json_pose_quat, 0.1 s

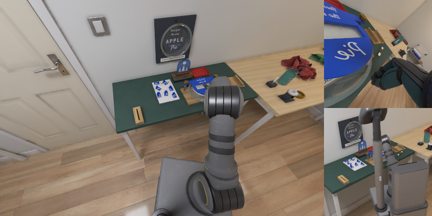R 566 -124 851, 0 0 -100, 56 -83 0, 0, tips 12 34 104, 20 41 105, 5 41 105. Base. Camera 13 169 1460, 59 8 -80, 13 -99 0
{"arm": {"position": [0.566, -0.124, 0.851], "rotation": [0.001, 0.955, 0.295, -0.001], "gripper": 0.000, "thumb": [0.012, 0.034, 0.104], "index": [0.020, 0.041, 0.105], "middle": [0.005, 0.041, 0.105]}, "base": [0.000, 0.000, 0.000]}

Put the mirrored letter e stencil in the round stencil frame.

{"arm": {"position": [0.573, -0.117, 0.843], "rotation": [0.001, 0.955, 0.296, 0.000], "thumb": [0.013, 0.037, 0.103], "index": [0.019, 0.040, 0.105], "middle": [0.005, 0.040, 0.104]}}
